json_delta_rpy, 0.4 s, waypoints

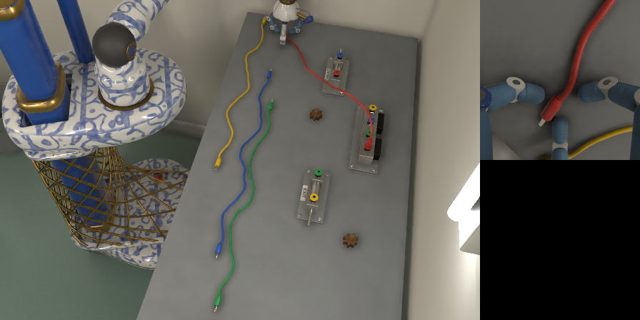R 581 277 -1, 0 -1 -100, -97 -23 1, 39, tips 0 -26 132, 25 15 132, -23 13 132. Base. Camera 250 -1044 1174, 8 57 -82, 99 -13 0

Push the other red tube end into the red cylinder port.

{"arm": {"position": {"x": -0.9, "y": 0.5, "z": -2.4}, "rotation": {"roll": 0.0, "pitch": 0.0, "yaw": -3.5}, "grip": 0.00, "thumb": {"thumb_x": 0.0, "thumb_y": 17.2, "thumb_z": -8.0}, "index": {"index_x": -20.0, "index_y": -11.8, "index_z": -10.9}, "middle": {"middle_x": 18.1, "middle_y": -10.3, "middle_z": -10.9}}, "base": {"forward": 0.1, "left": -0.1, "turn_left": 0.0}}
